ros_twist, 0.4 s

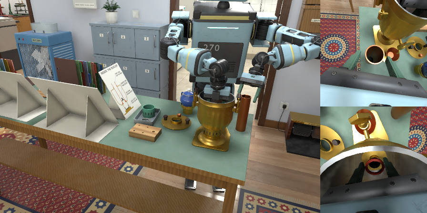R 542 -46 948, -1 2 -100, 22 98 2, 54. L 436 112 978, 54 -31 -78, -50 -87 0, 72. Base. Camera 1571 -184 1458, -89 -11 -44, -12 99 0

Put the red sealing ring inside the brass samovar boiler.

right_twist: {linear: {x: 0.000, y: -0.001, z: -0.028}, angular: {x: 0.00, y: 0.00, z: 0.00}}
right_gripper: {position: 0.048}
left_twist: {linear: {x: 0.023, y: -0.013, z: -0.033}, angular: {x: 0.00, y: 0.00, z: 0.00}}
left_gripper: {position: 0.072}
cmd_vel: {linear: {x: 0.000, y: 0.000}, angular: {z: 0.000}}
